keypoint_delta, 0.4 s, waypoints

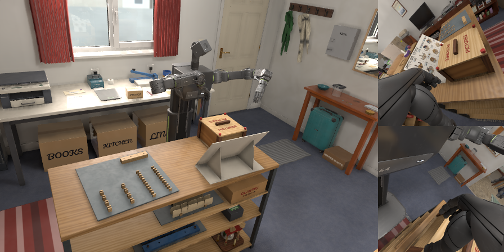R 161 788 1835, -12 99 -10, 76 16 63, 60, tips 12 3 104, 17 75 106, 3 75 105, -11 76 102, -23 78 91. L 582 781 1912, 0 100 0, 48 0 88, 81, tips 13 10 103, 18 -89 104, 3 -90 105, -11 -90 102, -24 -88 86. Base. Camera 1079, 4 48 87, 100 -9 0

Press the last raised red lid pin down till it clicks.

done
